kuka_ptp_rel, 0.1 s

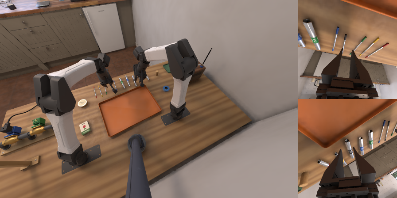R joints 13 11 111 36 78 28, 404 -164 53, 32 28 -90, 15 93 34, 33. L joints 35 36 74 51 107 39, 458 45 47, 42 6 -91, -11 99 1, 26. Camera -98 -28 630, 48 -22 -85, -42 -91 0

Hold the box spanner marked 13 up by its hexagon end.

; hold
